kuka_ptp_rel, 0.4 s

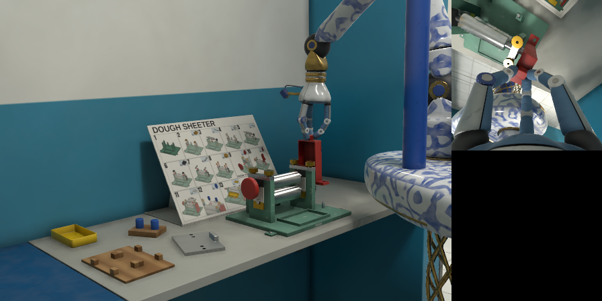R joints -41 9 6 126 4 44 105, 289 269 224, -3 7 -100, 49 -87 -8, 12, tips 0 -26 150, 8 3 147, -6 4 146. Torso joints 589. Base. Camera -1122 774 407, 97 -17 -15, -18 -98 -3

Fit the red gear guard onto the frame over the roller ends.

PTP_REL {A1 -0.20, A2 4.96, A3 -0.02, A4 2.26, A5 -0.21, A6 -7.23, A7 -0.13}
GRIP(0.0)
